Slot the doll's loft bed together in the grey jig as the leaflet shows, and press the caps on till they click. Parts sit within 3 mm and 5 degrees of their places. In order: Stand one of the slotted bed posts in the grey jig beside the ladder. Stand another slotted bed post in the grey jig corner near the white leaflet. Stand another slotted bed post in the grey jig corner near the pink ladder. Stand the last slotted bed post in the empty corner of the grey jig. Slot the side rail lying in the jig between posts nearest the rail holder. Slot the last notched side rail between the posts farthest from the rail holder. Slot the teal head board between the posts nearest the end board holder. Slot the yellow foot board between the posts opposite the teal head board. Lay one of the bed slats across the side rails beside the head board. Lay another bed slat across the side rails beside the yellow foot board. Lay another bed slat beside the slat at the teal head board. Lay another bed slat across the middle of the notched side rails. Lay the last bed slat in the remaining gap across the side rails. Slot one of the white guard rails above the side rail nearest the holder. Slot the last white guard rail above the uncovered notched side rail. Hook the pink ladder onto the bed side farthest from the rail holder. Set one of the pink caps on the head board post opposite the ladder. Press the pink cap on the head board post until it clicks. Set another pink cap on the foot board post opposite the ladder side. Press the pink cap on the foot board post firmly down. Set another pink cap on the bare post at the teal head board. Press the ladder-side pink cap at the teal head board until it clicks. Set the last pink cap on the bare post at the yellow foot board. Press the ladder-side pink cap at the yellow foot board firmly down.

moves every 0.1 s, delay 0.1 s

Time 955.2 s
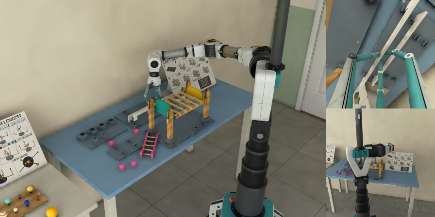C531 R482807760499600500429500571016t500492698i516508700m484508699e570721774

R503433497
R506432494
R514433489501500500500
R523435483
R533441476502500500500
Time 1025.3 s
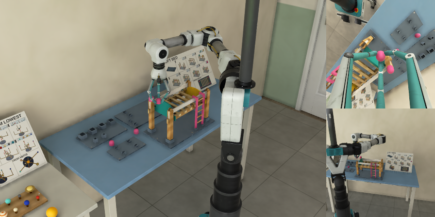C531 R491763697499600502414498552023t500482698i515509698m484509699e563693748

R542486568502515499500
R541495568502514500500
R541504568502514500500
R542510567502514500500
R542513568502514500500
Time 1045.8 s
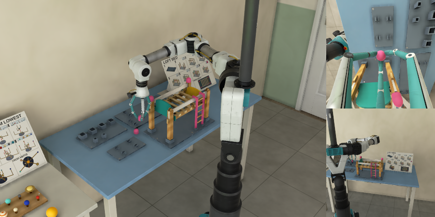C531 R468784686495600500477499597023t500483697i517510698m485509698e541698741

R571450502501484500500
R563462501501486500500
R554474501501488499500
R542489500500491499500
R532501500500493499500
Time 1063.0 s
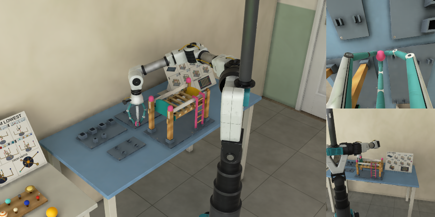C531 R459814721500600500488500599024t500482698i516510699m484509699e541713741

R540438567500507499500
R544437566501507499500t500518494i474486489m527485488
R547436560501507499500i473486489
R550436553501507499500
R553438545500508499500
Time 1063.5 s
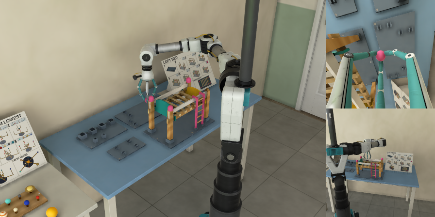C531 R474789748500600500498500600024t500482698i516510699m484510699e563704749

R555442538500508499500
R557449530500508499500
R559456523501507499500
R562466515501507499500
R564474508500508499500
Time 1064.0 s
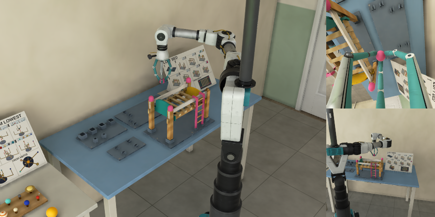C531 R497767764500600501509499600024t500482698i515510699m484510699e586701751

R567484499500508499500
R569491492500508499500
R571499484500507499500
R573505477500507499500
R572510470500507500500
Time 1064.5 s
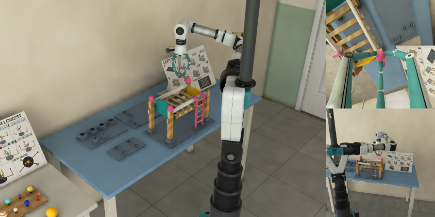C531 R524760764500600501519499598024t500482698i515510699m484509699e611704747

R570512466500507500500
R564512464500507500500e562511463
R556511465499506499500e555506465
R544509470499504499500
R533507476499503499500
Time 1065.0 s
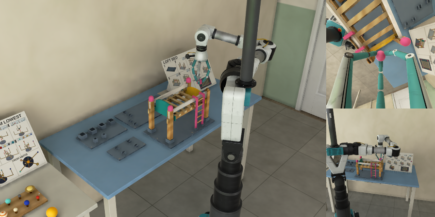C531 R552765751500600502529498596024t500482698i515510699m484509699e638709733

R522504483
R514502489
hold
hold
hold
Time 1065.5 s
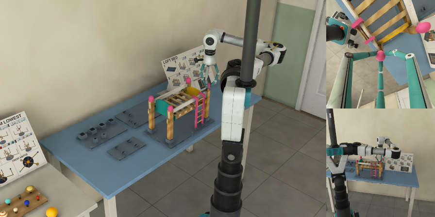C531 R562768745500600502531498595024t500482698i515510699m484509699e648709726

hold
hold
hold
R499499499
hold
Rt500517495i473487489m527486488
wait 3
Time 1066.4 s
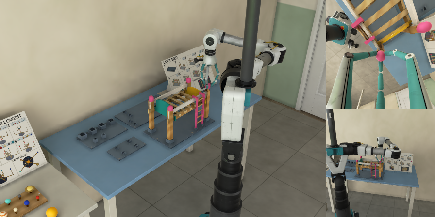C531 R562768745501600501531499595024t500482698i515510699m484510699e648709726

hold
R499500499t500516495i474487489m526486489
hold
R499501499
R500503498
R500504498
R500505498
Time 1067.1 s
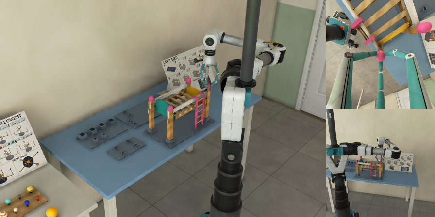C531 R562768745501600501531499595024t500482698i515510699m484510699e648709726

R500505499
R500506499
R500506499
R500506499
R500504499m527486488
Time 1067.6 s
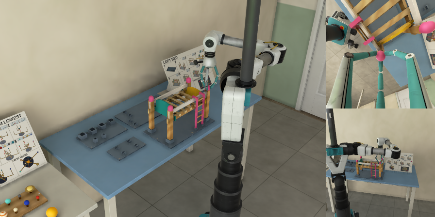C531 R562771745501600501531499595024t500482698i515510699m484510699e648708725

R500502499
hold
R500499499
hold
hold
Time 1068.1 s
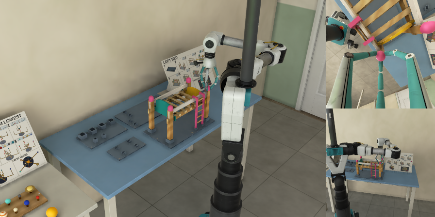C531 R562772745500600501531499595024t500482698i515510699m485510699e648708725

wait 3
Rt500512496i480489492m521489492
Rt500504499i493496498m507496498
Rt500499500i500501500m499500500
Rt500499500i501501500m499501500
Rt500498500i501501500m499501500
Rt500498500i501501500m499501500
Rt500495500i504503500m495503500
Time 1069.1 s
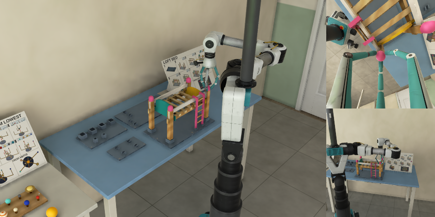C531 R562772745501600501531499595029t500479698i518511699m482511699e648708725

Rt500495501i505502500
Rt500496501m496502500
hold
Rt500499500i501500500
Rt500499500
R500498499m499500500
R500495499
R500490499
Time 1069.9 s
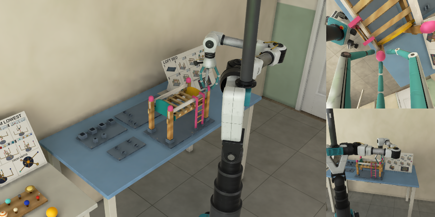C531 R562772745501600501531499595041t500473699i523514699m477514699e648708725

R500484499
R499480499499500501500
R499481499
R500484499e500495500
R500489499e500494500
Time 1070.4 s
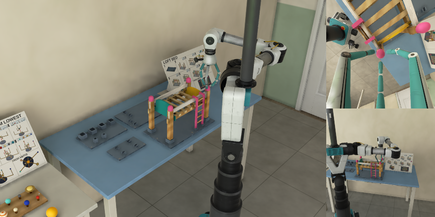C531 R562766745500600501531500595041t500473699i523514699m476514699e648708726

hold
hold
hold
hold
Rt500511500i490494500m510494500
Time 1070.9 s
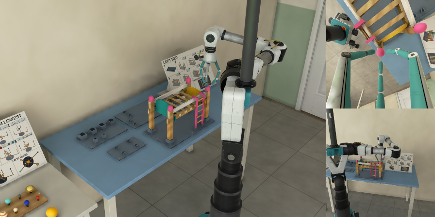C531 R562764745500600500531500595041t500473699i523514699m476514699e648706726

Rt500510501i491494501m509494501
Rt500510501i490494501m510494501
Rt500507500i494496500m507496500
hold
hold
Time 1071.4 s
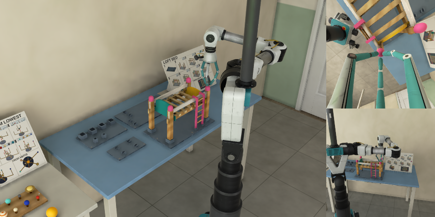C531 R562764745500600500531500595013t500487700i511506700m489506700e648706726

Rt500501500i499500500
Ri499500500
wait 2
R500503498
R500506498
R500509499
R500510499
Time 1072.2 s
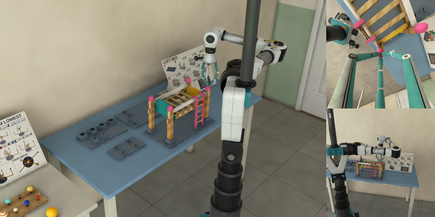C531 R562765745500600500531500595009t500489700i509506700m490506700e648706726

R500510499
R500509498m501500500
R500511499t500501499
R500512500499501499500i498499500m503499500
R500512500t500502499i496497500m505497500
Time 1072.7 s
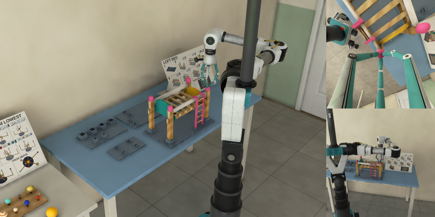C531 R562767744499600501531500595014t500488699i512507700m488508700e648706725

Rt500503501i493495500m508494500
Ri491493499m510492499
hold
R500505500
R500500500
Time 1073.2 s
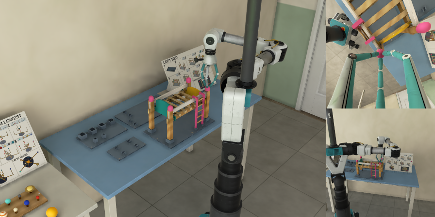C531 R562767744500600500532500595014t500487700i512506701m488507701e648706725

R500493500
R500488499e499501501
R499488499t500503498i497500497m502500497e500501501
Rt500502498i500503497m497504498e500502501
Rt500499499i503504499m496504499
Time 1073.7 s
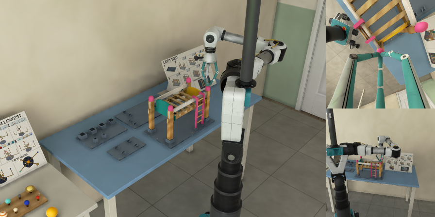C531 R562764745500600500532500595003t500490699i507503699m494503699e648706726

Rt500499501i502501501
Rm500500501
hold
R500501498e500508499
R500505498m500499500
R500510499
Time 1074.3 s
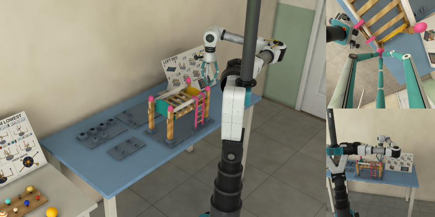C531 R562764745500600500532500595009t500489700i509506699m490506700e647706726

R500512499
R500513499
R500513499m501500500
R500515499500499500500t500499500i500500502
R500516500i499499502m503499501
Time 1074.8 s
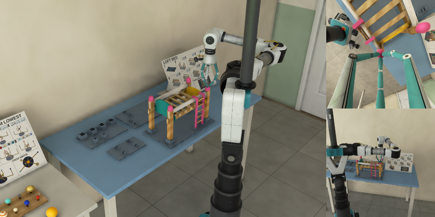C531 R562767744500600500532500595011t500489700i510506699m489506699e648707726

R501516500t500501500i497497502m506497501
R501515501t500504500i493495501m509494501
Rt500506500i490493500
R500516501
R500512501
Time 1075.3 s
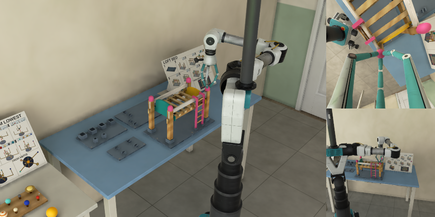C531 R562767744499600501531500595015t500486700i513506701m488507701e648707725

R500504501
R500496501e499502501
R500490500e499498501
R500488499t500503498i498501497m503499497e498494501
R500490498t500503497i503505498m499503498
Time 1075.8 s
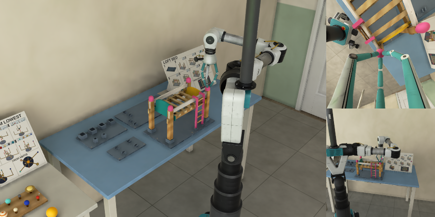C531 R562766745500600500531500595012t500488701i511505703m488506703e648707726

Rt500499499i505506498m496504498
R499496497t500499500i501500499m499501499
Rt500498501i498497499m501498499
Rm501498500
Rt500495501i503501501m497501501
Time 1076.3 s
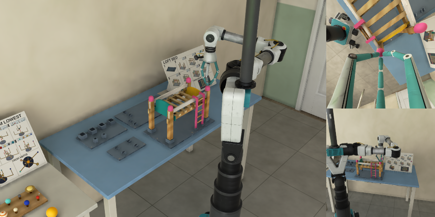C531 R562764745500600500531500595010t500490699i511506699m490506699e648706726

Rt500489500i508505500m492505500
Rt500485500i513508500m487508500
Rt500484500i515509500m485509500
Rt500485500i514508500m486508500
Rt500491500
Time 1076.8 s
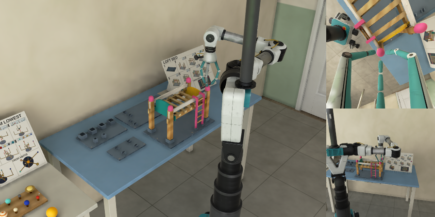C531 R562764745500600500531500595041t500473699i523513699m477513699e648706726

Ri504502500
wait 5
R500498498
R501494495e502494498
R502489489e503485496
R505478480e507477492
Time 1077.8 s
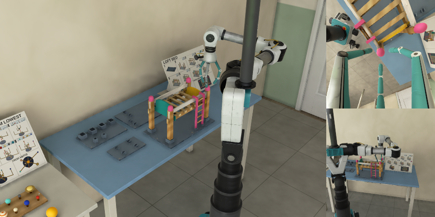C531 R562763744500600500531500595060t500464699i532518699m468518699e648705726

R506467472e508473490
R507456471e508466488
R506452474e508459486
R504459482e504465489
R502470488
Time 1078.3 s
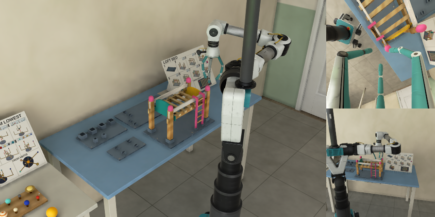C531 R564750735500600500531500595060t500464699i532518699m468518699e651693722

R500481493e500487496
R500488497e500489496
R500492498e501488495
Re501488495
R499497499
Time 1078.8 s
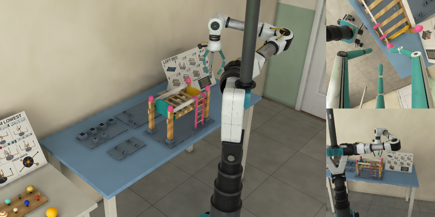C531 R565742732500600500531500595060t500464699i532518699m468518699e651686719

hold
hold
hold
hold
R499502502t500505500i496498500m504498500
R498507508
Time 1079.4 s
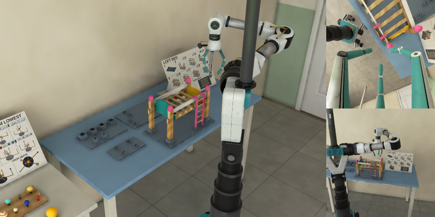C531 R565741733500600500531500595060t500464699i531518699m468518699e651683719

R495515518t500505500i496498500m504497500
R493523526t500504500i496498500m504497500
R492531527t500504499i495497499m505497499
R493537523t500512497i485491496m515492496
R496537515t500502500i497498500m503499500
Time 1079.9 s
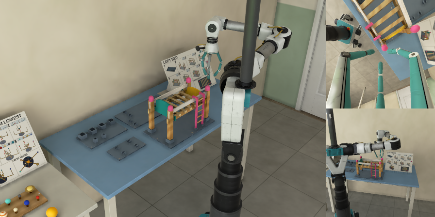C531 R563750741500600499531501595042t500473699i524514699m476514699e649684721

R498533509t500497501i504502501m496502501
R499526504501500500500
R499519501t500497501
R499512499
R500507498
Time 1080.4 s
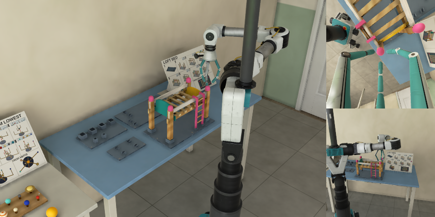C531 R562762745500600500531500595044t500472700i524514699m475514699e648685723

hold
hold
R500499499
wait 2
R499502499
R499505499
R499511498
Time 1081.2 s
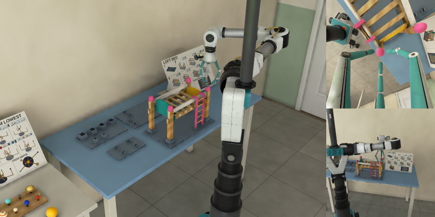C531 R562764745500600500531500595044t500471700i525514699m475514699e648686723

R500516498
R500517498e499505502
R500514498e499507502
R499509499e501505501
R500505499
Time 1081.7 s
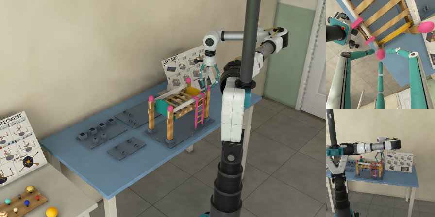C531 R562770744500600500531500595044t500471700i525514699m475514699e648687723

R500502499
hold
hold
hold
Rt500506500i496498501m504498501
Ri491495501m509495501
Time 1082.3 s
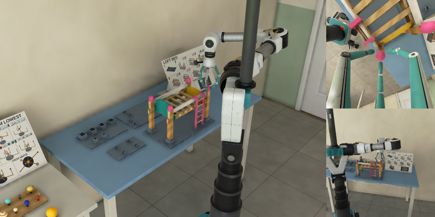C531 R562771745500600500531500595044t500472700i525514699m475514699e648687723

Rt500506500
Rt500506500
Rt500504499i496498498m504498498
Rt500507497i491495496m509495496
Rt500505498i492495497m508495497
Rt500505498
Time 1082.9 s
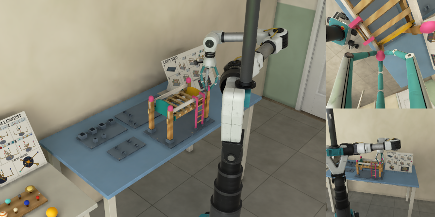C531 R562772745500600500531500595025t500480699i516509699m483509699e648687723

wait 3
R500497498
R500496498
R500495499
hold
R500497499
hold
